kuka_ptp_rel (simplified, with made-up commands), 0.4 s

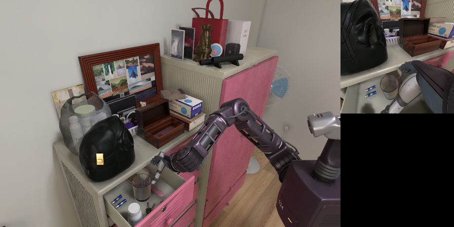R joints 136 10 -134 87 -89 79 -15, 606 -106 1119, 62 8 -78, 4 -100 -7, 81, tips 12 -17 100, 17 96 100, 4 96 101, -11 97 98, -23 92 83. Torso joints 612. Camera 561 464 1688, -3 -87 -49, -100 3 1

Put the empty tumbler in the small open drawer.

PTP_REL {A1 6.03, A2 -2.19, A3 -0.43, A4 -3.93, A5 6.69, A6 1.04, A7 -7.04}
